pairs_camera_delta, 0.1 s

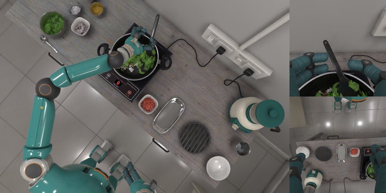R 0 282 694, 0 8 100, -77 -63 5, 126, tips 0 -75 146, 12 74 147, -12 74 147. L 20 -297 1007, 61 -61 51, 72 69 -5, 33, tips 0 26 129, 12 -24 129, -12 -24 129. Camera 1213, 0 -8 -100

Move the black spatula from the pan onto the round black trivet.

R: position x=+0 y=+0 z=+0 | L: position x=+18 y=-36 z=+28 rotation rx=+3.5 ry=+3.5 rz=+0.2 grip=+8 thumb thumb_x=+0 thumb_y=+3 thumb_z=+1 index index_x=+0 index_y=-4 index_z=+1 middle middle_x=+0 middle_y=-4 middle_z=+1
